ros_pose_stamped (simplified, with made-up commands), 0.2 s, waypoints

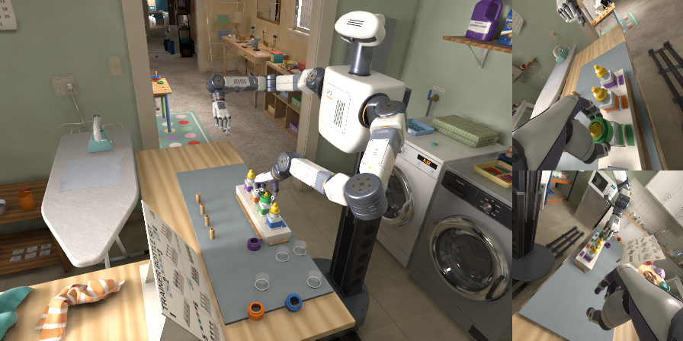R 450 -386 227, 0 1 -100, 0 100 1, 16, tips 15 25 124, 15 69 126, 6 43 74, -10 40 66, -22 39 59. L 408 42 127, 4 2 -100, -43 90 1, 42, tips 15 -17 124, 24 -73 125, 6 -74 126, -11 -42 56, -22 -42 51. Base. Camera 850 1027 866, -32 -80 -50, -94 35 4
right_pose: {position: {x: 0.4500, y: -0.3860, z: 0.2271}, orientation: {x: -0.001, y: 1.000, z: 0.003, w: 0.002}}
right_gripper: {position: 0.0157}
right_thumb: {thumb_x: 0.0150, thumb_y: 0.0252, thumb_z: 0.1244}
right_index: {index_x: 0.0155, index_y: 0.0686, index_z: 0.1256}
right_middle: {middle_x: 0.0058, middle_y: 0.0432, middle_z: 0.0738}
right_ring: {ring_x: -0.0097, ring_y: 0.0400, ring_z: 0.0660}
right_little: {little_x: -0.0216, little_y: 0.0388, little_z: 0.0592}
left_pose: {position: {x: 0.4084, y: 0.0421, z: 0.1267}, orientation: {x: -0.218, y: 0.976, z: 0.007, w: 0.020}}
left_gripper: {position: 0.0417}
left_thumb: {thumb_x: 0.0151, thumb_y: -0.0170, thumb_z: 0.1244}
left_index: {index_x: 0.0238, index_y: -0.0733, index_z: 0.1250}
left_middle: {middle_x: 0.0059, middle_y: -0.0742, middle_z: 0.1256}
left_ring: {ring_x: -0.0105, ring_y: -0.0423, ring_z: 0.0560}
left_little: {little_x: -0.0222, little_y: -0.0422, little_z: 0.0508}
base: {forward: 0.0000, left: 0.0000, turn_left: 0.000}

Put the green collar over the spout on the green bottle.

right_pose: {position: {x: 0.4500, y: -0.3860, z: 0.2273}, orientation: {x: -0.001, y: 1.000, z: 0.002, w: 0.002}}
right_gripper: {position: 0.0155}
right_thumb: {thumb_x: 0.0151, thumb_y: 0.0251, thumb_z: 0.1244}
right_index: {index_x: 0.0153, index_y: 0.0683, index_z: 0.1256}
right_middle: {middle_x: 0.0067, middle_y: 0.0425, middle_z: 0.0735}
right_ring: {ring_x: -0.0098, ring_y: 0.0403, ring_z: 0.0652}
right_little: {little_x: -0.0213, little_y: 0.0391, little_z: 0.0584}
left_pose: {position: {x: 0.4089, y: 0.0417, z: 0.1261}, orientation: {x: -0.032, y: 0.999, z: 0.000, w: 0.019}}
left_gripper: {position: 0.0275}
left_thumb: {thumb_x: 0.0161, thumb_y: -0.0350, thumb_z: 0.1206}
left_index: {index_x: 0.0227, index_y: -0.0646, index_z: 0.1234}
left_middle: {middle_x: 0.0062, middle_y: -0.0651, middle_z: 0.1227}
left_ring: {ring_x: -0.0107, ring_y: -0.0425, ring_z: 0.0559}
left_little: {little_x: -0.0216, little_y: -0.0418, little_z: 0.0511}
base: {forward: 0.0000, left: -0.0007, turn_left: 0.000}
